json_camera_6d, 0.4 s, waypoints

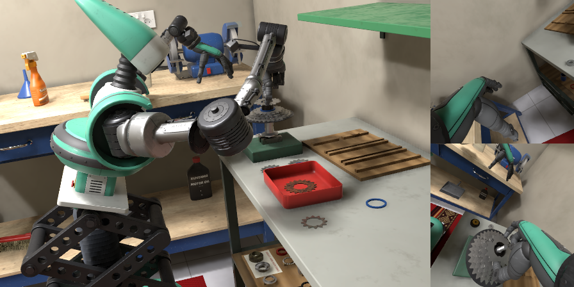R 145 -123 1351, 7 94 32, 4 -33 95, 40, tips 15 9 116, 15 84 115, 6 45 63, -10 42 56, -22 42 51. L -1 -235 1713, 12 94 32, -97 18 -18, 96, tips 15 12 123, 21 -106 124, 4 -106 125, -13 -107 122, -28 -104 102. Base. Camera 1315, -12 -94 -32
{"right": {"position": [0.145, -0.123, 1.351], "rotation": [-0.997, 0.055, 0.056, 0.036, -0.325, 0.945], "gripper": 0.040, "thumb": [0.015, 0.009, 0.116], "index": [0.015, 0.084, 0.115], "middle": [0.006, 0.045, 0.063], "ring": [-0.010, 0.042, 0.056], "little": [-0.022, 0.042, 0.051]}, "left": {"position": [-0.001, -0.235, 1.713], "rotation": [0.225, 0.284, -0.932, -0.967, 0.181, -0.178], "gripper": 0.096, "thumb": [0.015, 0.012, 0.123], "index": [0.021, -0.106, 0.124], "middle": [0.004, -0.106, 0.125], "ring": [-0.013, -0.107, 0.122], "little": [-0.028, -0.104, 0.102]}, "base": [0.000, 0.000, 0.000]}

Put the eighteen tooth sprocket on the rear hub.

{"right": {"position": [0.146, -0.120, 1.352], "rotation": [-0.998, 0.036, 0.050, 0.036, -0.323, 0.946], "gripper": 0.025, "thumb": [0.015, 0.025, 0.113], "index": [0.017, 0.068, 0.113], "middle": [0.006, 0.045, 0.063], "ring": [-0.011, 0.042, 0.056], "little": [-0.021, 0.042, 0.051]}, "left": {"position": [-0.001, -0.236, 1.713], "rotation": [0.225, 0.284, -0.932, -0.967, 0.181, -0.178], "gripper": 0.096, "thumb": [0.015, 0.012, 0.123], "index": [0.021, -0.106, 0.124], "middle": [0.004, -0.106, 0.125], "ring": [-0.013, -0.107, 0.122], "little": [-0.028, -0.104, 0.102]}, "base": [0.000, 0.000, 0.000]}
